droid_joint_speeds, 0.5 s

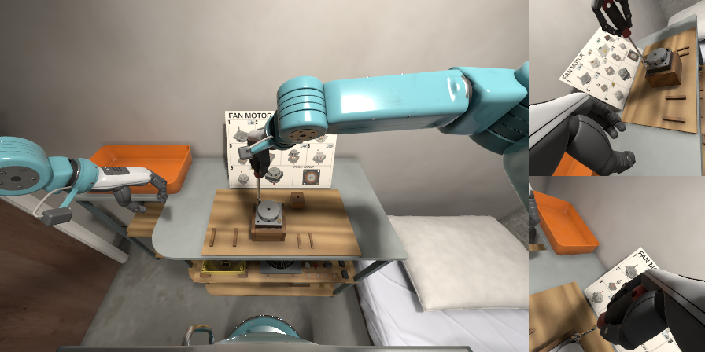R joints 108 22 -95 113 65 -70 76, 462 13 263, -2 5 -100, 92 39 0, 18, tips 15 29 124, 23 62 125, 6 61 124. L joints 119 86 -118 130 85 -48 5, 398 287 202, -1 -1 -100, -76 64 0, 31, tips 15 -24 124, 24 -70 125, 6 -70 125. Torso joints 321. Base. Head 0 47. Camera 142 0 576, 68 0 -73, 0 -100 0

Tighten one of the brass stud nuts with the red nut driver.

[-0.05, -0.67, 0.06, -0.52, 0.23, -1.26, 1.73, 0.97, 0.000, 0.000, 0.000, 0.000, 0.000, 0.000, 0.000, 0.000, 0.000, 0.00, 0.00, 0.00, 0.00, 0.00, 0.00, 0.01, 0.68, 0.000, 0.000, 0.000, 0.000, 0.000, 0.000, 0.000, 0.000, 0.000, 0.000, 0.000, 0.000, 0.000, 0.00, 0.00]
